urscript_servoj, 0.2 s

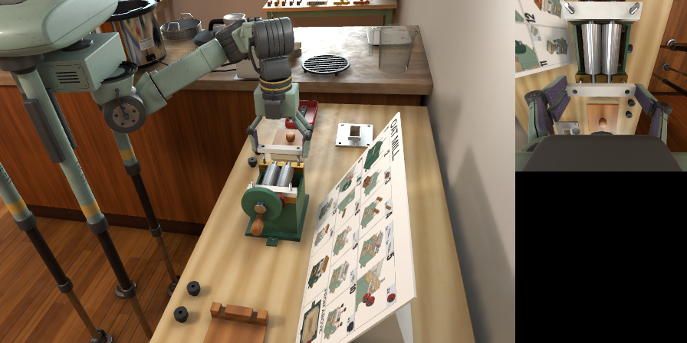R joints -29 108 72 96 -111 -105 24, 671 -183 160, 0 0 -100, -99 12 0, 103. Torso joints 618. Base. Camera 750 -908 645, -15 79 -60, 99 12 -9
servoj([-0.5132, 1.8911, 1.2527, 1.6840, -1.9339, -1.8297, 0.4171])
rq_move(36)
set_torso([0.618])
set_base([0.000, 0.000, 0.0000])

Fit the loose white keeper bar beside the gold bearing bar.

servoj([-0.5140, 1.8820, 1.2582, 1.6942, -1.9260, -1.8223, 0.4121])
rq_move(62)
